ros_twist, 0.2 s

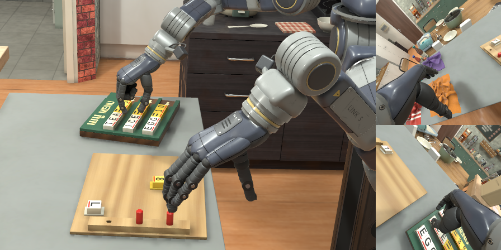R 498 -125 99, 1 0 -100, 98 21 1, 14, tips 15 27 124, 15 68 126, 6 44 74, -10 40 66, -22 39 59. L 428 549 249, 0 0 -100, -100 0 0, 96, tips 15 12 123, 21 -106 124, 4 -106 125, -13 -107 122, -28 -104 102. Base. Camera 596 1319 716, -15 -90 -41, -99 14 5

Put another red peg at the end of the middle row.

right_twist: {linear: {x: 0.005, y: 0.259, z: 0.004}, angular: {x: 0.02, y: 0.03, z: 0.66}}
right_gripper: {position: 0.014}
right_thumb: {thumb_x: 0.000, thumb_y: 0.000, thumb_z: 0.000}
right_index: {index_x: 0.000, index_y: 0.000, index_z: 0.000}
right_middle: {middle_x: 0.000, middle_y: 0.000, middle_z: 0.000}
right_ring: {ring_x: 0.000, ring_y: 0.000, ring_z: 0.000}
right_little: {little_x: 0.000, little_y: 0.000, little_z: 0.000}
left_twist: {linear: {x: 0.000, y: 0.002, z: -0.001}, angular: {x: 0.00, y: 0.00, z: 0.00}}
left_gripper: {position: 0.096}
left_thumb: {thumb_x: 0.000, thumb_y: 0.000, thumb_z: 0.000}
left_index: {index_x: 0.000, index_y: 0.000, index_z: 0.000}
left_middle: {middle_x: 0.000, middle_y: 0.000, middle_z: 0.000}
left_ring: {ring_x: 0.000, ring_y: 0.000, ring_z: 0.000}
left_little: {little_x: 0.000, little_y: 0.000, little_z: 0.000}
cmd_vel: {linear: {x: 0.000, y: 0.000}, angular: {z: 0.00}}
